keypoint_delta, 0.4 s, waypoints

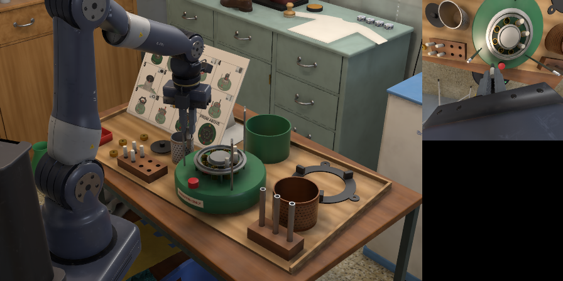R -70 731 1296, -1 100 1, 95 1 -31, 10. Base. Camera 946, -1 51 86, 100 2 0

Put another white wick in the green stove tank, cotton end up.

R561512488512501494494500503 B500500500
